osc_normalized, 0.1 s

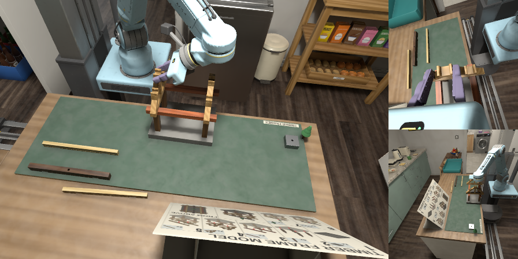R 254 -340 238, -82 2 -57, 2 100 0, 38. Camera 396 -907 727, -3 60 -80, 99 11 4

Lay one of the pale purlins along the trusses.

[0.021, 0.006, 0.012, 0.000, 0.000, 0.000, -0.12]
